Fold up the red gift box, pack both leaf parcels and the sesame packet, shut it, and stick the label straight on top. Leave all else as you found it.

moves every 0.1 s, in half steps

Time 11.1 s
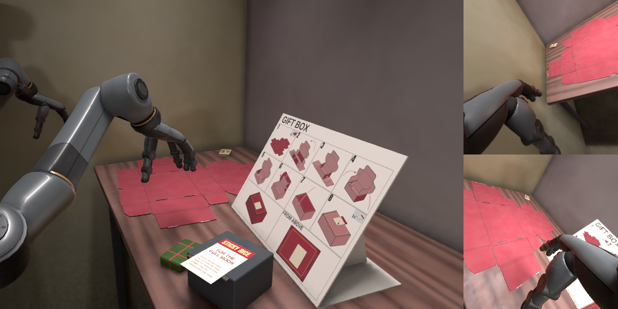C517 R464567439500600501560500580096t517487622i529606624m506607625r482607621e427559340 L355563516500600500441500420096t517513622i529394623m506393625r482393621e279580482

hold
B499500496
B496500485
B492500470
R500498496 B488501455
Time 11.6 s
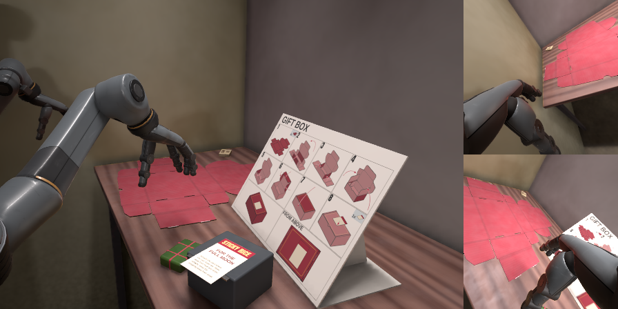C517 R465568429500600500564500577096t517487622i529606623m506607625r482607621e424559335 L360564512500600500436500423096t517513622i529394623m506393625r482393621e282580482

R501498494 L503498495 B484501444
B482501436
R499500497 B480501431
R498500499 B479501428
B479501426
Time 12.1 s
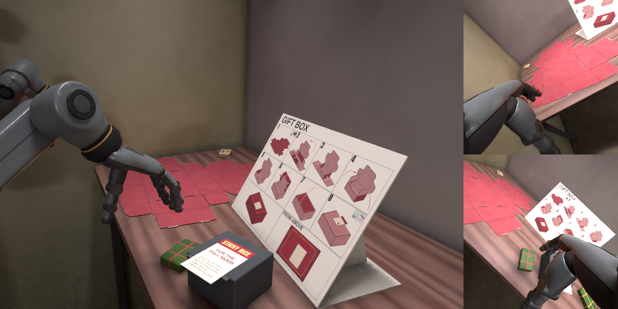C517 R462568383500600501581500558096t517487622i529606623m506607625r482607621e400559304 L382564490500600500419500442096t517513622i529394623m506393625r482393621e298580481

B480501429
B482501435
B485501445
B487501456
R500500504 B491501470
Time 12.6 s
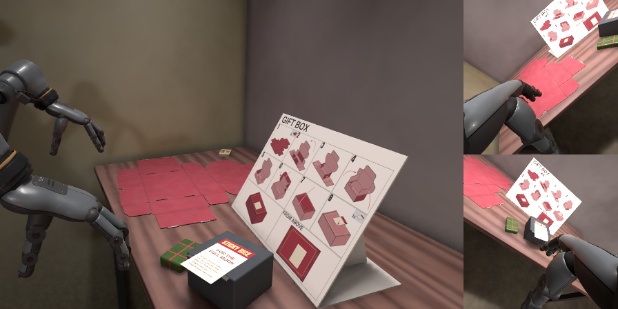C517 R452567347500600501591499540096t517487622i529606623m506607625r482607621e371559280 L395563468500600500409500459096t517513622i529394623m506393625r482393621e313580477

L499500502 B495500485
R502500505 L500500504 B502500496
B514500498
B530500495
R508504502 B543500490
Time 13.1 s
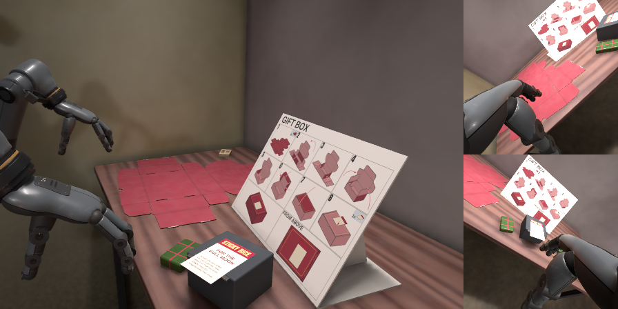C517 R457567346501600501593499537096t517487622i529606623m506607625r482607621e373559280 L404563468501600500407501462096t517513622i529394623m506393625r482393621e320580478

B552500487
B557499486
B558499485
B553499488
B545500491
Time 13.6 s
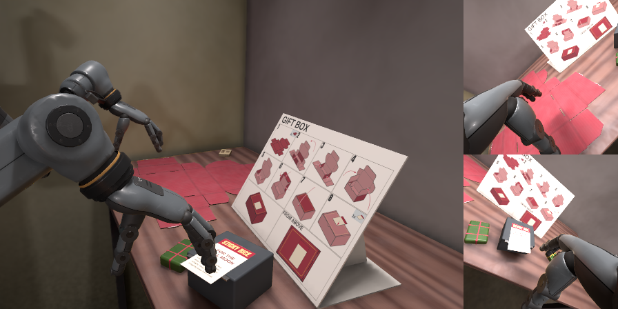C517 R484568349500600501595500533096t517487622i529606623m506607625r482607621e396559288 L438564474500600500406500467096t517513622i529394623m506393625r482393621e353580488

L496498500 B533500494
B519500495
hold
hold
hold
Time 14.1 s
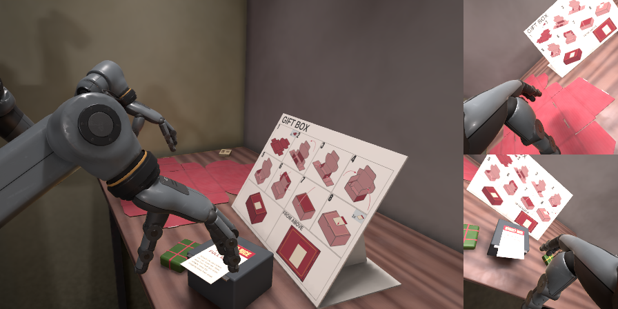C517 R489567349500600501595500531096t517487622i529606623m506607625r482607621e403559290 L445563475500600500405500468096t517513622i529394623m506393625r482393621e363580491

hold
hold
hold
hold
hold
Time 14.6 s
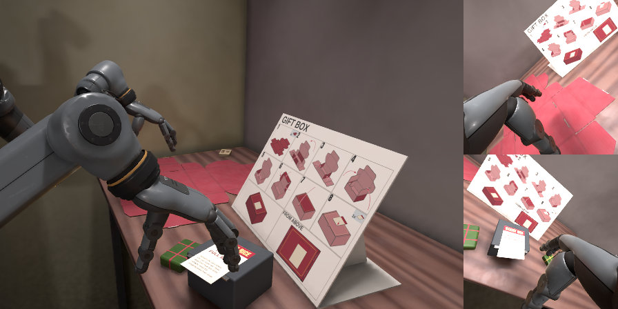C517 R490567350500600501595500532096t517487622i529606623m506607625r482607621e403559290 L445563475500600500405500468096t517513622i529394623m506393625r482393621e363580491

hold
hold
R501510544505490496500t500504501i500496501m500495500r500495500 L512510532502502497500t500496501i500504501m500505500r500505500
R500518587507480492500t500510502i499490501m500489500r501490500 L525518562507504492500t500490502i499510501m500511500r501511500
R498522606508476490500t500511501i499489501m500488500r501488500 L531524577508504490500t500489501i499511501m500512500r501512500
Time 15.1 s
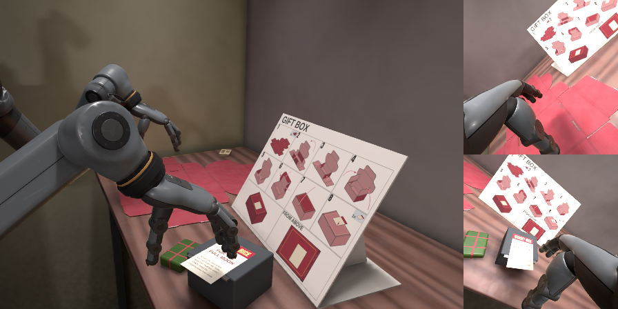C517 R490570362504600504591495540089t517493623i528599625m506600625r483600621e406560292 L448566484504600503405505470089t517506623i528401625m506400625r483400621e360579493

R499522605509476491500t500512501i499488500m500488500r501489500 L531524577508502490500t500488501i499512500m500512500r501512500
R500524603510474490500t500512500i499488500m500488500r501488500 L530522574508502490500t500489500i499512500m500512500r501512500
R501524601510476490500i499494500m500493500r501494500 L529520571509504489500t500492500i499506500m500507500r501506500
R500524603510476490500t500511500i500495500r501494500 L528522573509504489500t500489500i500505500r500506500
R500522603510476490500t500501500m500498500r500498500 L528524573508504490500t500499500m500502500r500502500
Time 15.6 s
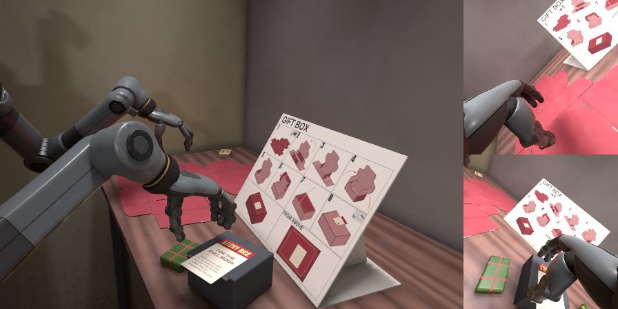C517 R490576391511598514578483560061t517509624i527586625m506588625r484587621e414566302 L457572505513599510405515474062t517491624i527414625m506412625r484413621e354578496

R500522603510476490500t500502500m500499500r500496500 L530524574508504490500t500498500m500501500r500504500
R501524601509476491500t501516498i499490499m500493499 L530522574509502489500t501483498i499510499m500507499
R501524601509476491500t500501500i500498500m500498500 L528522573509502489500t500499500i500502500m500502500
R502524604510474490500t500507500i500495500m500496500 L529524571508504490500t500493500i500505500m500504500
R502522604510476490500t499492500i500504500m500501500 L528522573506504490500t499508500i500496500m500499500
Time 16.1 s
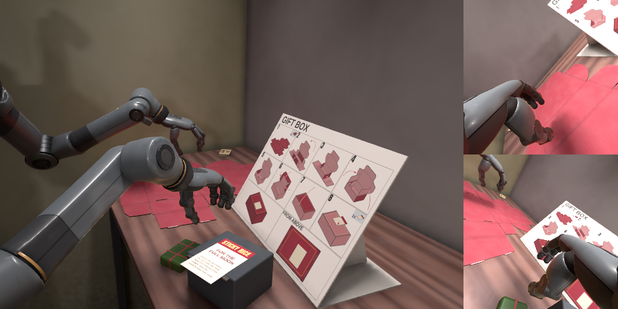C517 R490582420515596525560471574050t517515624i527581625m506583624r484584621e422571316 L465578525522596516406525478050t517485624i527419625m506417624r484416621e352576499

R503524602510476490500 L530522574508504490500
R501524601510476490500m500501500 L531522572508504490500m500499500
R503524602510476490500 L529522571509502489500
R505522601509478491500 L528522573509502489500
R510520602508480493500 L531522572508504490500
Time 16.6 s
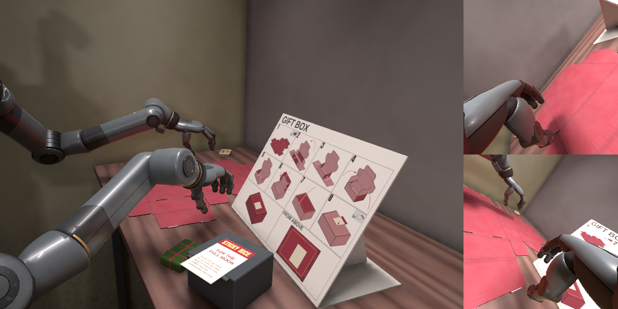C517 R490588448516592536540461583057t516510623i527584624m506584624r484584621e429572333 L474584545531593522408534484057t517490623i527416624m506416624r484416621e356573502

R520514600507486495500 L529522571508504490500
R532510600 L530524569508504490500
R535518590503498499500 L526534560508502490500
R532528575 L518542549507502492500
R521524541 L511532526
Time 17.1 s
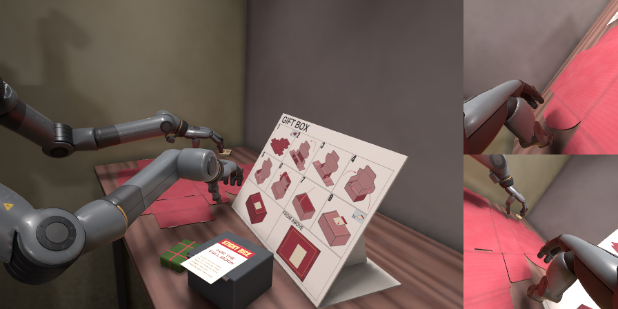C517 R497594472516591539535458584057t516510623i527584624m506584624r484584621e436568355 L481593562538589526410542489057t517490623i527416624m506416624r484416621e363568505

R508508511
R501500498
hold
hold
hold
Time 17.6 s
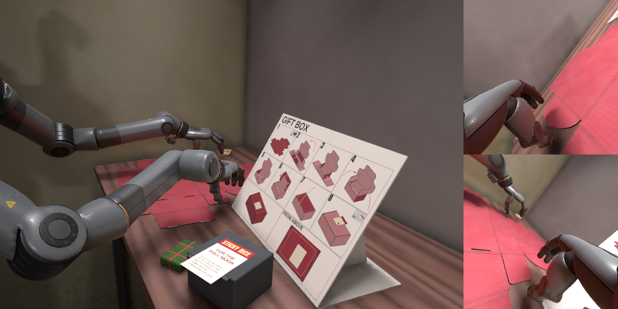C517 R498594473516591539535458584057t516510623i527584624m506584624r484584621e436567357 L481594562538589526410542489057t517490623i527416624m506416624r484416621e363568505

hold
R501500498 L501500498
hold
hold
hold
R498510503 L503512499
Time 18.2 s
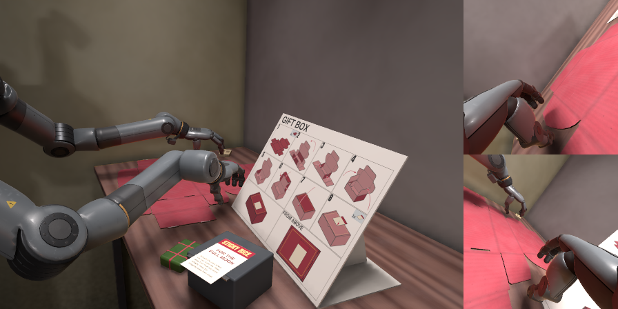C517 R498594473516591539535458584057t516510623i527584624m506584624r484584621e436567357 L481594562538589526410542489057t517490623i527416624m506416624r484416621e364568505

R497520505 L505522498
R498528503 L504526497
R496526503 L502524492
R490526506 L503526483
R485526510 L505524475t503502501
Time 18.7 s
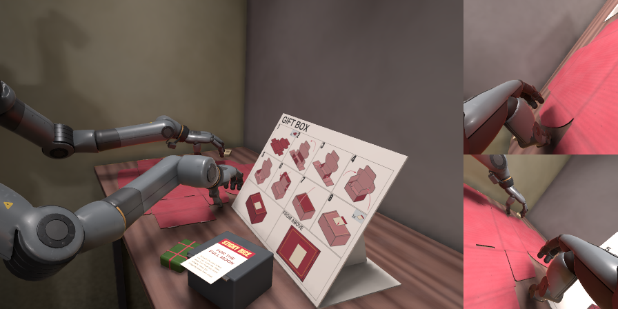C517 R497597473517590539534457584055t514512623i527584624m506584624r484584621e435568359 L482597560538588527410542489054t513487623i527416624m506416624r484416621e365569503

R481526514t504497501 L505522471t505504501
R476524514 L501522469t507506501
R472524501t507493502 L488522468t508508501
R470522484501498503500t507490502 L471520466496496500500t508509501
R470520472501496503500t508486501 L459520466497494501500t508511501
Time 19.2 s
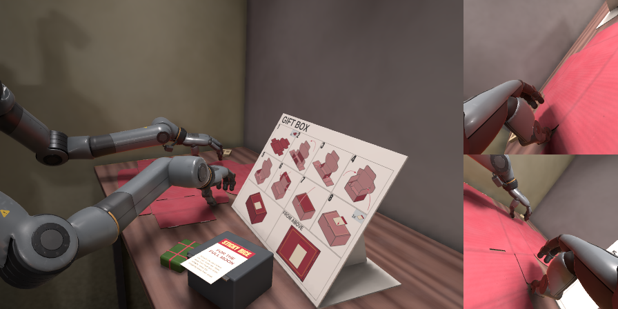C517 R491598473517591539534458584046t516521623i527584624m506584624r484584621e432572357 L479597552538588527410543488050t515482623i527416624m506416624r484416621e360574500

R470520467501496503500t506482501 L458520465497494501500t507514501
R470520467499496502500t504480500 L459520466t506516501
R470520467499496502500t502479500 L459522466497496501500t506517500
R470520467499496502500t501477500 L458522465497494501500t505519500
R471520466499496502500t500476500 L458522465498494503500t505520500
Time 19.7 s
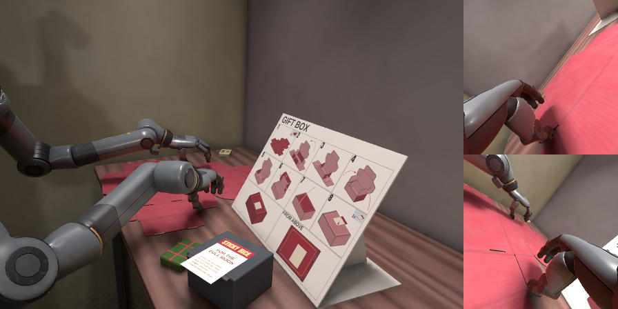C517 R483598466515590541531457585049t520518623i527584624m506584624r484584621e429575346 L470597544538588529411543485050t518482623i527416624m506416624r484416621e348581493

R473522467496496503500t499475499 L458522465498496503500t504521499
R473524467496496503500t499475498 L458524468496496503500t504522499
R471524466499494502500t498474498 L458524468496494503500t503522499
R471526466t498475498 L458526465t503522499
R471526466496496503500t498475498 L458526465499496502500
